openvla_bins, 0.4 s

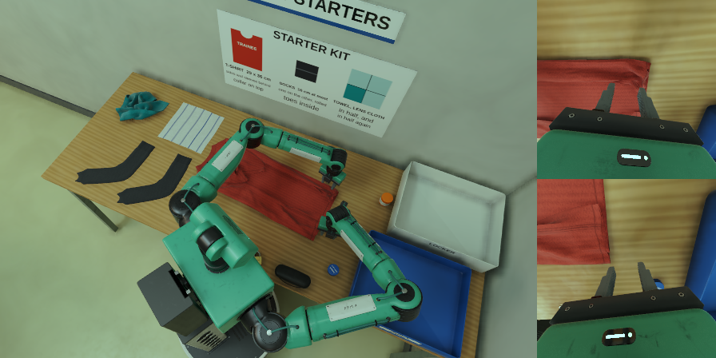R 256 238 1462, -3 47 88, 94 30 -13, 41. L 279 21 1583, -3 49 87, 77 57 -29, 43. Base. Camera 2303, 3 -48 -88

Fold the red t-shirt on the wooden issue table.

96 106 152 126 140 151 103 153 145 131 130 111 99 99 128 128 128
